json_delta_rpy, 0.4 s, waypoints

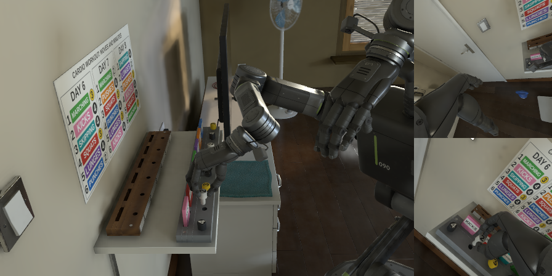R 637 -194 939, 24 -11 -97, 87 -41 26, 14, tips 15 32 124, 24 60 125, 6 61 125, -10 40 63, -21 39 57. L 509 112 1178, 0 0 -100, -100 0 0, 96, tips 15 12 123, 21 -106 124, 4 -106 125, -13 -107 122, -28 -104 102. Base. Camera 1011 503 1501, -44 -77 -46, -85 52 -7

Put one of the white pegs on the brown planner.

{"right": {"position": {"x": 45.6, "y": -25.3, "z": 43.7}, "rotation": {"roll": -2.8, "pitch": -4.0, "yaw": -0.3}, "grip": 0.00, "thumb": {"thumb_x": 1.4, "thumb_y": 15.7, "thumb_z": -4.8}, "index": {"index_x": -1.5, "index_y": -8.0, "index_z": -3.0}, "middle": {"middle_x": 0.0, "middle_y": -8.0, "middle_z": -2.9}, "ring": {"ring_x": 0.0, "ring_y": 0.0, "ring_z": -4.0}, "little": {"little_x": -0.1, "little_y": 0.8, "little_z": -3.7}}, "left": {"position": {"x": -0.6, "y": 0.5, "z": 0.2}, "rotation": {"roll": 0.0, "pitch": -0.1, "yaw": 0.0}}, "base": {"forward": -0.2, "left": -0.2, "turn_left": 0.0}}
